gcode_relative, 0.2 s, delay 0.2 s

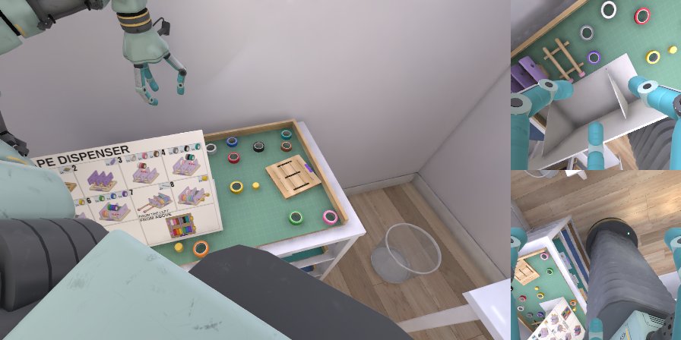R 334 -332 543, 0 0 -100, -99 11 0, 142, tips 0 -82 147, 71 41 147, -71 41 147. L 437 504 329, 0 -1 -100, 67 -75 1, 61, tips 0 46 147, 30 -17 147, -30 -17 147. Base. Head 29 52. Camera 91 38 685, 54 30 -79, 49 -87 0

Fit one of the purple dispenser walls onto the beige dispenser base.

T1 G91 G1 X-0.5 Y0.4 Z0.2
T2 G91 G1 X-20.9 Y26.4 Z-32.2 A-0.5 B0.1 C0.3 S29.3
T2 M100 (thumb) 0.0 -9.1 -0.9
T2 M100 (index) -0.3 0.6 -0.9
T2 M100 (middle) 1.4 -0.3 -0.8
